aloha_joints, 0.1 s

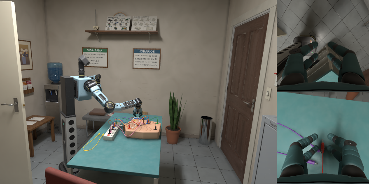R joints 19 44 -2 78 73 -81 29, 537 -379 61, 34 47 -82, 81 -59 0, 23, tips 18 -20 131, 19 19 131, -19 20 131, -19 -19 131. L joints 60 78 -52 128 87 -104 -133, 372 318 207, 0 10 -100, 100 -1 0, 24, tips 19 20 131, 19 -20 131, -19 -20 131, -19 21 132. Torso joints 726. Base. Camera -598 -1904 693, 59 79 -19, 80 -59 2
[1.055, 1.361, -0.911, 2.230, 1.511, -1.824, -2.328, 0.21, 0.019, 0.020, 0.131, 0.019, -0.020, 0.131, -0.019, -0.020, 0.131, -0.019, 0.021, 0.132, 0.332, 0.773, -0.043, 1.360, 1.283, -1.413, 0.510, 0.21, 0.018, -0.020, 0.131, 0.019, 0.019, 0.131, -0.019, 0.020, 0.131, -0.019, -0.019, 0.131, 0.726, 0.000, 0.000, 0.000]

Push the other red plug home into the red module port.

[1.055, 1.360, -0.911, 2.230, 1.511, -1.824, -2.328, 0.21, 0.019, 0.020, 0.131, 0.019, -0.020, 0.131, -0.019, -0.020, 0.131, -0.019, 0.020, 0.132, 0.336, 0.767, -0.049, 1.350, 1.278, -1.407, 0.504, 0.21, 0.019, -0.020, 0.131, 0.019, 0.020, 0.131, -0.019, 0.020, 0.131, -0.019, -0.020, 0.131, 0.726, 0.000, 0.000, 0.000]
